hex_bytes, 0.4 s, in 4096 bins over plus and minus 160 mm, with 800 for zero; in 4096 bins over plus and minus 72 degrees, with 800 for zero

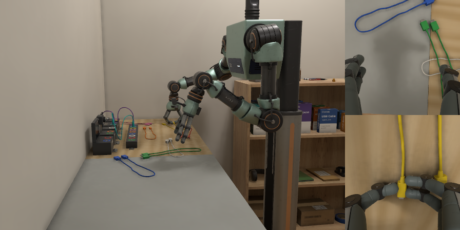R 0 426 2119, -2 100 5, -96 -1 -27, 9, tips 0 -15 129, 12 12 130, -12 11 130. L 21 314 1349, -41 91 -4, -9 0 100, 126, tips 0 75 145, 12 -74 147, -12 -74 147. Base. Camera 1228, 0 17 99, 100 1 0

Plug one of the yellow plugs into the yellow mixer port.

7FF803797800800800FFF80080080080080880D8008128087FF8047FE800800800000800800800800800800800800800800800800
